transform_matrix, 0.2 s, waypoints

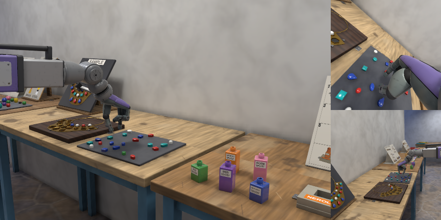R 712 -163 71, 0 1 -100, 98 -19 -1, 9, tips 15 28 122, 16 67 122, 7 36 87, -8 32 78, -18 32 70. Base. Camera -114 -868 363, 84 51 -21, 52 -86 0
matrix: 0.191 0.982 -0.004 0.712 0.981 -0.191 0.007 -0.163 0.006 -0.006 -1.000 0.071; gripper: 0.009; thumb: 0.015 0.028 0.122; index: 0.016 0.067 0.122; middle: 0.007 0.036 0.087; ring: -0.008 0.032 0.078; little: -0.018 0.032 0.070
base: 0.000 0.000 0.000

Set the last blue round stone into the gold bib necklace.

matrix: 0.234 0.972 0.000 0.707 0.972 -0.234 0.000 -0.192 0.000 0.000 -1.000 0.062; gripper: 0.008; little: -0.018 0.033 0.070
